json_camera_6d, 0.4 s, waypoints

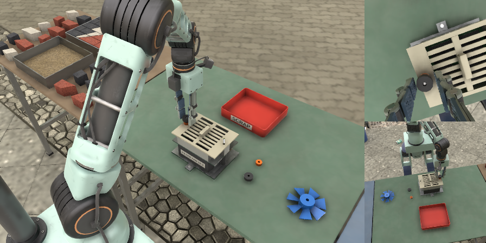R 14 -20 1024, 5 74 68, 69 46 -56, 35. Base. Camera 812, -6 -73 -68
{"arm": {"position": [0.014, -0.020, 1.024], "rotation": [0.722, -0.494, 0.483, 0.689, 0.463, -0.557], "gripper": 0.035}, "base": [0.000, 0.000, 0.000]}

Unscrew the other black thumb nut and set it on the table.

{"arm": {"position": [0.013, -0.019, 1.024], "rotation": [0.978, 0.103, -0.181, -0.202, 0.670, -0.714], "gripper": 0.035}, "base": [0.000, 0.000, 0.000]}
